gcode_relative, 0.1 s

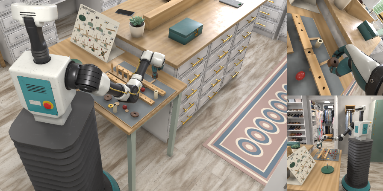R 605 -377 889, 0 0 -100, 99 15 0, 32, tips 15 23 124, 24 70 125, 6 70 125, -10 42 56, -22 42 51. Base. Camera -860 -587 2088, 71 14 -69, 21 -98 2

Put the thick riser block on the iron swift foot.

G91 G1 X-0.3 Y9.0 Z13.9 A0.0 B-0.1 C-1.2 S17.3
M100 (thumb) 0.5 1.0 -0.5
M100 (middle) 0.0 -1.3 -0.3
